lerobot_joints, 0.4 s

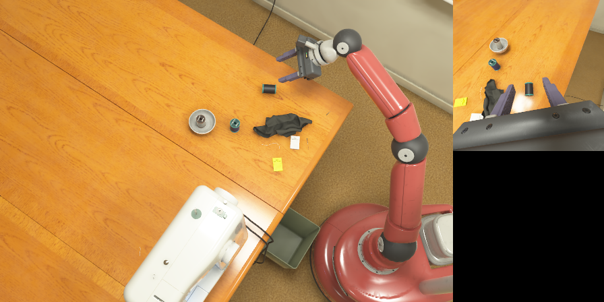R joints 100 36 60 46 -2 78 128, 353 -550 146, 69 -16 -71, -11 -99 11, 57. Torso joints 180. Camera 666 105 1453, -7 -31 -95, -98 19 1
{"j1.pos": 99.6, "j2.pos": 35.8, "j3.pos": 59.5, "j4.pos": 45.6, "j5.pos": -1.6, "j6.pos": 77.7, "j7.pos": 127.9, "grip.pos": 51, "t1.pos": 179.7}

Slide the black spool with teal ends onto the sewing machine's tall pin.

{"j1.pos": 94.8, "j2.pos": 35.4, "j3.pos": 49.4, "j4.pos": 45.4, "j5.pos": 3.0, "j6.pos": 79.3, "j7.pos": 106.0, "grip.pos": 51, "t1.pos": 179.1}
